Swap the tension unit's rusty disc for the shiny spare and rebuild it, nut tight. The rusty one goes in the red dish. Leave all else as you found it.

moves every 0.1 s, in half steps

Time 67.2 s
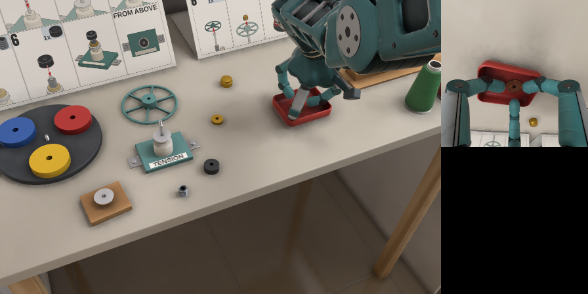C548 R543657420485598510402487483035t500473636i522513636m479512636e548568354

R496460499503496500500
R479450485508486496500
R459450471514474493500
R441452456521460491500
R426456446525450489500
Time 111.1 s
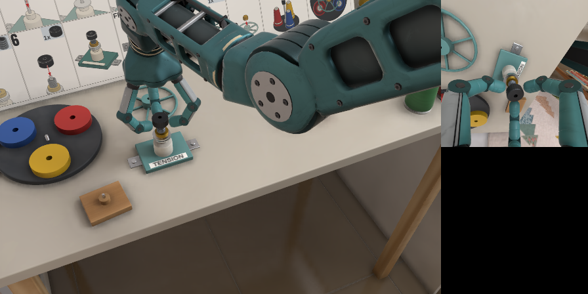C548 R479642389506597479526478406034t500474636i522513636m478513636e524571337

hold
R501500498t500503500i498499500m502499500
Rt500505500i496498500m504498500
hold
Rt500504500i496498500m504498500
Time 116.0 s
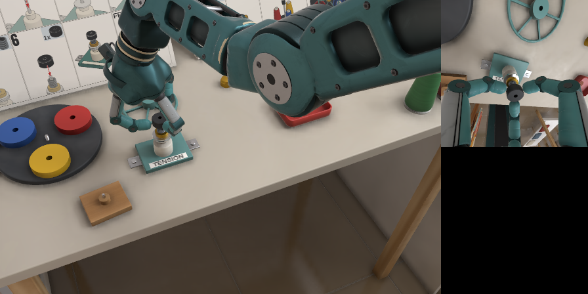C548 R479642390522597507592477532032t500476635i521512635m480512635e524569341

R500500500500376500500t500499501i501500501m499501501
R500500500500376500500
R499500502498376499500t500500501m499501501
R499500502498376499500
R497500500497376500500
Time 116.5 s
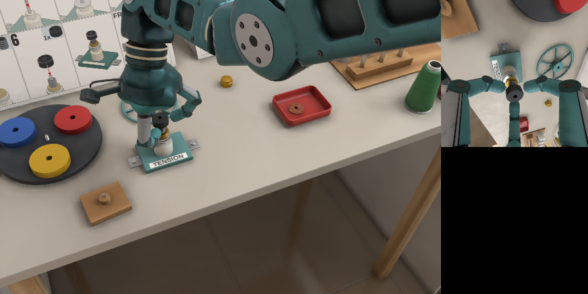C548 R479642391504597523513477596034t500474636i522513636m478513636e519562346

R498500499499376502500
R500498500500378500500
R501498498500378500500
R498498499500376500500
R500500497498376499500
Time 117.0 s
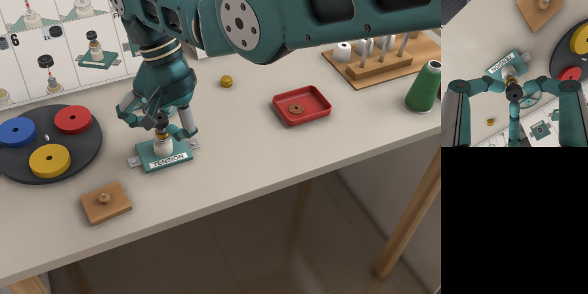C548 R478642390481597513420477556035t500474636i522513636m478513636e516559347

R498500499501376498500
R498500499500376500500
R500502497500376500500
R500500497500374500500
R501500498500376500500
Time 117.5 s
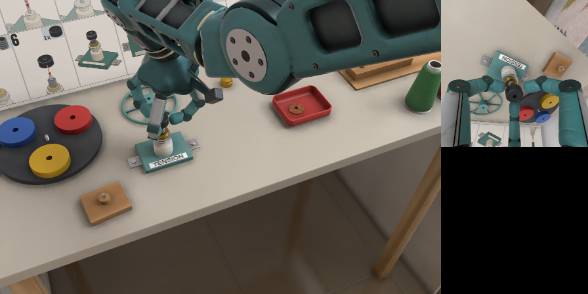C548 R478642389480597488415477453035t500474636i522513636m478513636e518564342

R500500500502376501500
R500500500502376501500
R501502498500378500500
R501500498500376500500
R502500501502402501500
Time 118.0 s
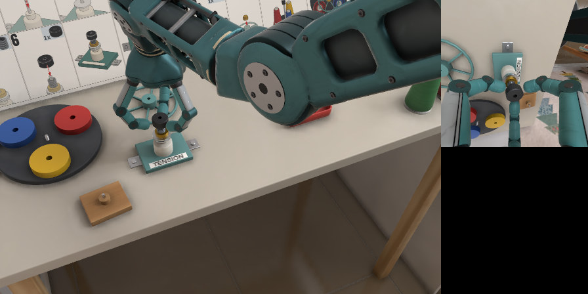C548 R478642389502597476504476403035t500474636i522513636m478513636e522570338

R502500501502450501500
hold
hold
Rt500503500i498499500m502499501
R500500500500500500500t500505500i496498500m504498501
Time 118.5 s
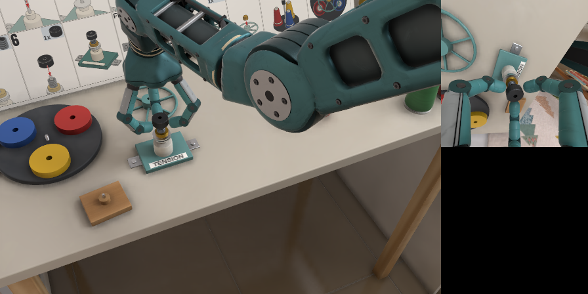C548 R479642389506597478525477406033t500476636i521512636m479512636e523571337

Rt500505500i496498500
Rt500504500i496498500m505497500
Rt500498500i496497500m505497500
Ri500500499m505497500
Rt500501499i497498498m503498498
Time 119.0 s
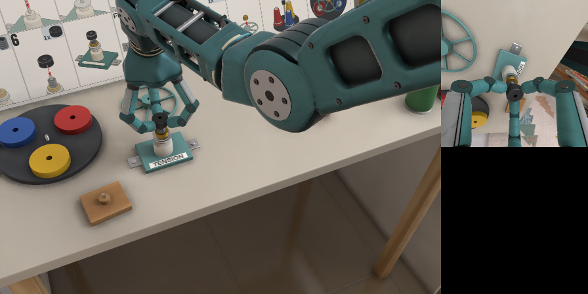C548 R479642389506597478525477406026t500477637i519511637m483510638e523571337

Rt500507496i492495494m508496493
R502500501500508500500t500508496i490494494m509495493
R502500501500550500500t500505497i492495495m507496495
R503498500500594503500t500505497i491495494m508495494
R503498500502620501500t500506497i491495494m509495494
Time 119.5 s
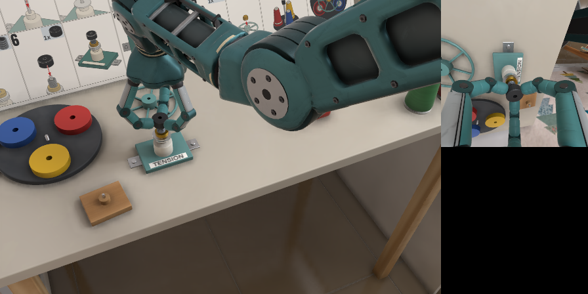C548 R478642389498597477493477403023t500479636i517510636m484509636e523571337

R502500501500626500500t500507496i490494493m510494493
R500498500498626499500t500508496i489494493m511494492
R501498498498626499500i488494492m512493491
R501498498498626499500
R501498498500626500500
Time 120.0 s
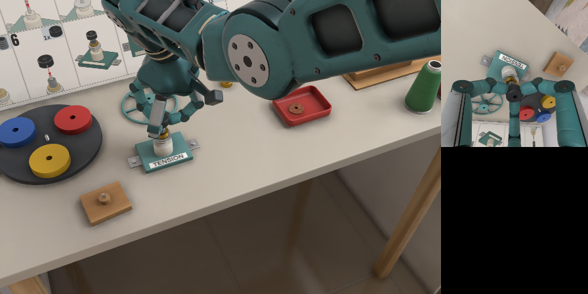C548 R478642390478597494406477474022t500480635i517510635m484509636e518565341

R501498498500626500500
R501498498499626502500
R501498498497626500500
R498498499497626500500
R498498499499626502500
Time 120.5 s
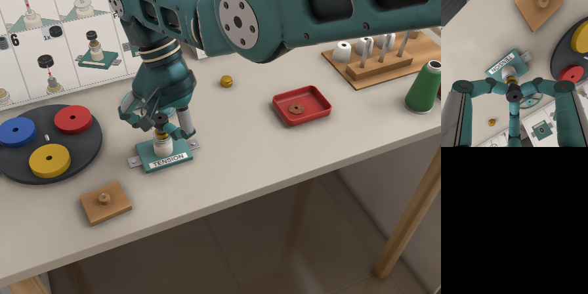C548 R478642390485597517436478574022t500480635i517510635m484509636e516558347

R498498499500626500500
R498498499500624500500
R498498499500624500500
R498498499500626503500
R499498502500626503500i488494493m512493492
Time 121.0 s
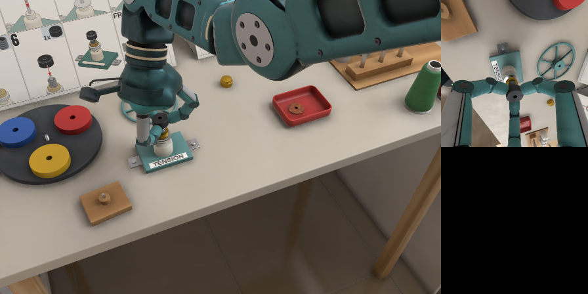C548 R479642390509598520538478590022t500480635i517510635m484509636e520562346

R499498502502626501500i488495492
R499498502502626501500i488495492
R497498500502626501500t500508495i488495492m512494492
R499498502502626501500i487495492
R499498502500626500500i487495492
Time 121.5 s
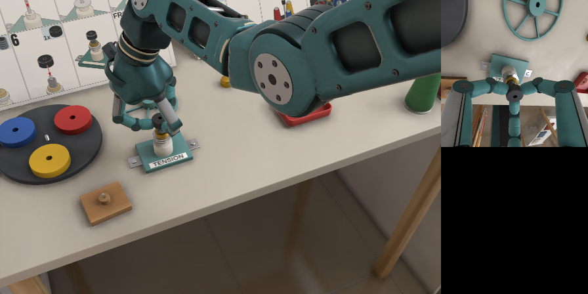C548 R479642390522597501597478505022t500480635i517510636m484509636e525569341

R499498502500618500500i487495492
R499498502502576501500i487495492
R499498502503530500500i487495492
Ri487495492
Ri487495492m512494492
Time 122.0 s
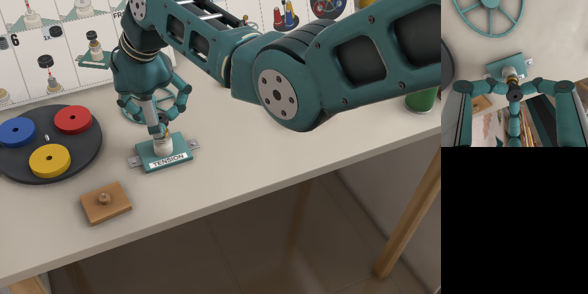C548 R479642389520598491590478461022t500480635i517510636m484509636e526572338

Rt500506497i490496494m509495494
R499498502500496500500t500502499i496499498m503498498
R499498502498494499500t500499500i501500500m499500500
R500498500498490499500t500499500
R500500500498478499500t500498500i501501500m499501500
R501500498498440499500t500497499i502501499m499501499
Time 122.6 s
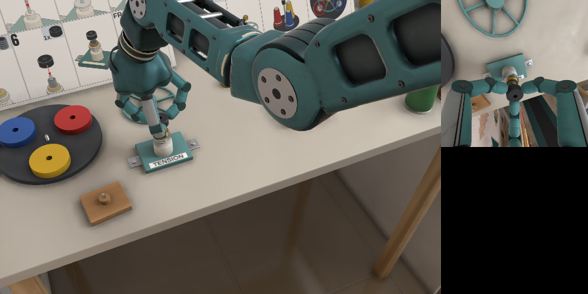C548 R479642390521598493592478468026t500478636i519511636m482510637e525571338

R501500498500402500500t500496499i503502499m497502499
R503500500500380500500i503502499
R502500501500376500500t500499500i502501500m497502500
R500500500500374500500t500500501
R500500500500376500500t500500501i500500501
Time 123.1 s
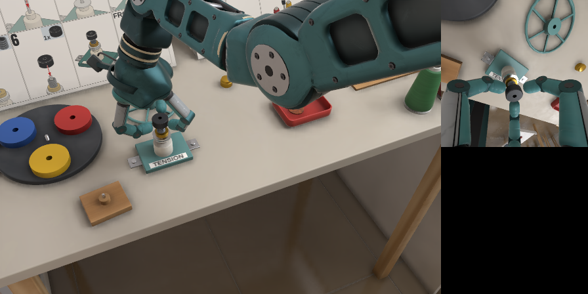C548 R479642390519597512583477551033t500475635i522513635m479512636e523567342

R498500499498376499500
R499500502498376499500t500499501
R498500499500376500500
R500500500500376500500
R500500500500376500500
